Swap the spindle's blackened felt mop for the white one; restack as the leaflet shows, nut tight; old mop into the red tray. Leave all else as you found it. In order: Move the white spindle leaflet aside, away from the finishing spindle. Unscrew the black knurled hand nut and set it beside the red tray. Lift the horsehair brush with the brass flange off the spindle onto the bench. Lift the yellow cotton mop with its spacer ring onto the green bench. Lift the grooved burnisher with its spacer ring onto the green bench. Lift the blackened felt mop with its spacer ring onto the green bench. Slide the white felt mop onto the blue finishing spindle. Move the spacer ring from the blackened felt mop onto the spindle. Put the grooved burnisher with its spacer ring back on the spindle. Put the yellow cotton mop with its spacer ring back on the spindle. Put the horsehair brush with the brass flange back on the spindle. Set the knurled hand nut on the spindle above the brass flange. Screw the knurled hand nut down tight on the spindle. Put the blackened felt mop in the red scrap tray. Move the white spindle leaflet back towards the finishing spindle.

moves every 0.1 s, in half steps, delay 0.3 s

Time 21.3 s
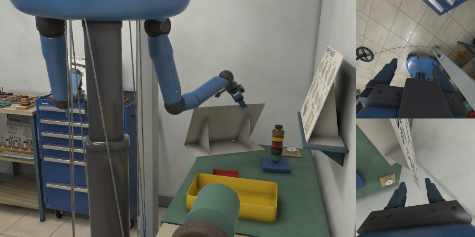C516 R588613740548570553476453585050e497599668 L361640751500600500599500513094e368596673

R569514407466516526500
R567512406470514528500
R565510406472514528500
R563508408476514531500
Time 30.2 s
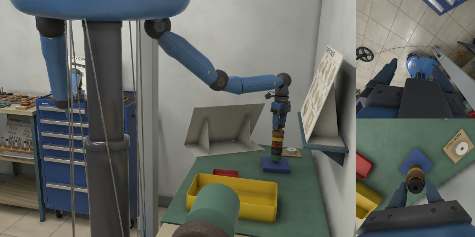C516 R624632685500600500587500550047e546571669 L361640751500600500599500513094e368596673

R500498500500616500500
R500498500500618500500
R500500500500616498500
R500500500500608498481
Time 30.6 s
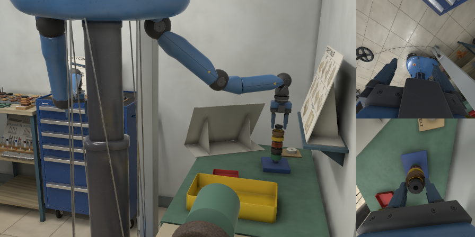C516 R624632685499600500594501465047e546570669 L361640751500600500599500513094e368596673

R498500500500568500500
hold
hold
R500500500500500500500
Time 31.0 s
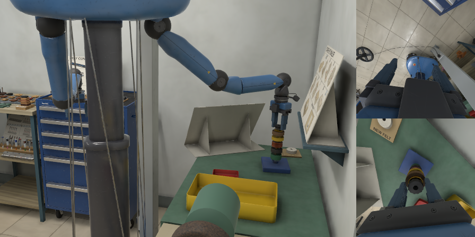C516 R624632685500600500546500411047e546571669 L361640751500600500599500513094e368596673

hold
hold
hold
R500498500500450500500
R500498500500402500500
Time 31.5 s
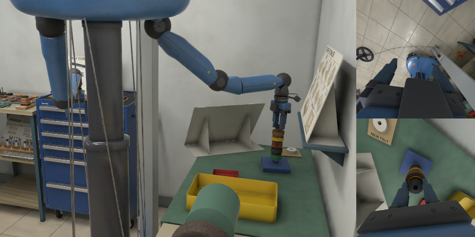C516 R624632685500600500545500411037e546571669 L361640751500600500599500513094e368596673

R500498500500386500500
R500498500500384500500
R500498500500384500500
R500498500500384500500
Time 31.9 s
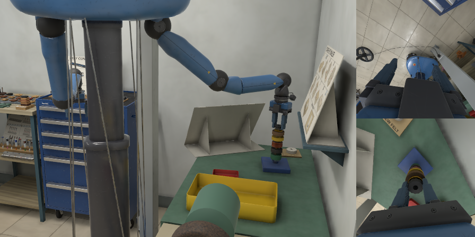C516 R624632685500600500587500450037e546571669 L361640751500600500599500513094e368596673

R498498500500384500500
R498498500500382500500
R498498500500382500500
R498498500500384500500
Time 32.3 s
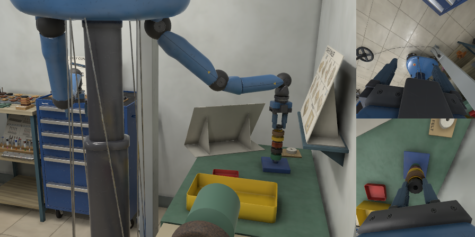C516 R624632685500600500597500525037e546571669 L361640751500600500599500513094e368596673

R498498500500384500500
R498498500500384500500
R498498500500384500500
R498500500500384500500
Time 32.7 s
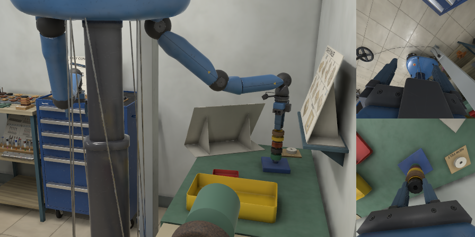C516 R624632685500600500531500595037e546571669 L361640752500600500599500513094e368596673

R498500500500384500500
R498500500500384500500
R498500500500384500500
R498500498500382500500
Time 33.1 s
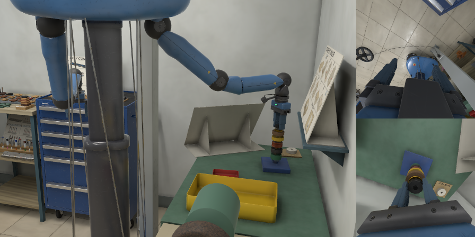C516 R624632686500600500447500585037e546571669 L361640752500600500599500513094e368596673

R498500498500382500500
R498500498500384500500
R498500498500384500500
R498500498500384500500
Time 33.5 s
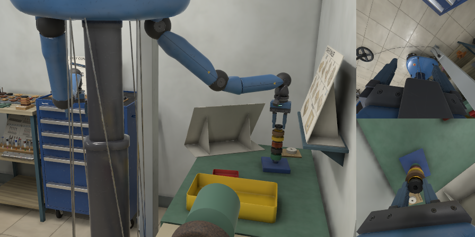C516 R624632686500600500401500511037e546571669 L361640752500600500599500513094e368596673

R498500498500384500500
R500500498500384500500
R500500498500384500500
R500500498500392500511
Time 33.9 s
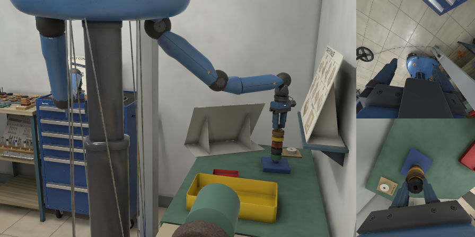C516 R624631686500600500421500439037e545571669 L361640752500600500599500513094e368596673

R500500500500432500500
hold
hold
R500498500500508500500
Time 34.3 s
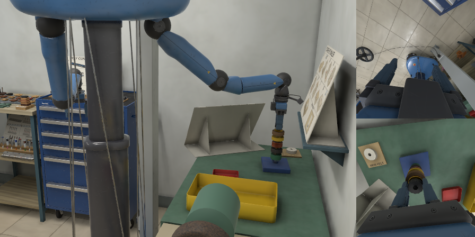C516 R624631685500600500492500400037e546571669 L361640752500600500599500513094e368596673

R500498500500548500500
R500498500500594500500
R500500500500614500500
R500500498500616500500
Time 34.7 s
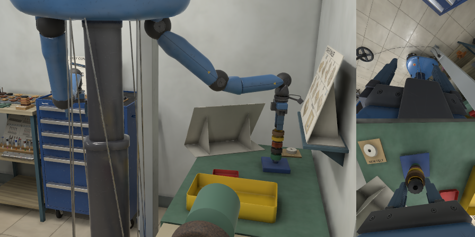C516 R624631685500600500478500402048e546571669 L361640751500600500599500513094e368596673

R500500498500616500500
R500498500500616500500
R500498500500616500500
R500500500500616500500
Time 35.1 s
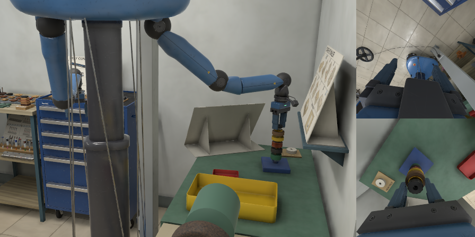C516 R624632685500600500411500454048e545571669 L361640751500600500599500513094e368596673

R498500500500616500500
R498500500500616500500
R500500500500616500500
R500498500500616500500
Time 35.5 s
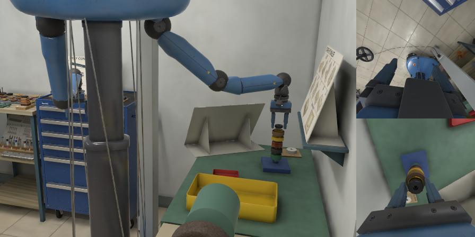C516 R624632685501600500404501529048e545571669 L361640751500600500599500513094e368596673

R500498500500616500500
R500500500502616500500
R500500500502616500500
R500500498500616500500
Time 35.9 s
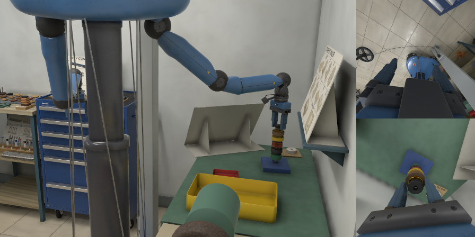C516 R624631685500600499472501596048e545571669 L361640751500600500599500513094e368596673

R500498498500616500500
R500498500500616500500
R500500500500616500500
R500500500500616500500
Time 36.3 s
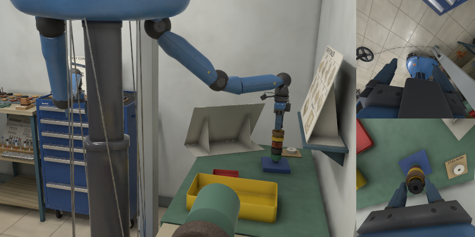C516 R624631685500600500557500582048e546571669 L361640751500600500599500513094e368596673

R500500500500616500500
R500500500500616500500
R500498500500616500500
R498498500500616500500
